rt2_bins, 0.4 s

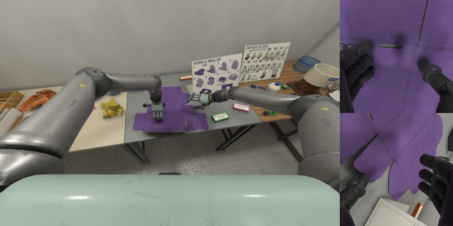R 659 -169 890, 30 66 -69, 27 63 73, 73, tips 0 -50 145, 23 41 147, 0 41 147, -23 41 147. L 591 83 840, 0 0 -100, 100 2 0, 66, tips 0 41 145, 23 -42 146, 0 -42 147, -23 -42 146. Base. Head 0 56. Camera 122 -4 1551, 56 0 -83, 0 -100 0

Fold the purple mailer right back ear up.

0 127 165 153 128 128 128 134 128 133 128 128 128 128 128 128 128 128 128 128 127 128 129 128 128 128 112 128 129 128 128 128 128 128 129 129 128 128 128 128 128 128 128 128
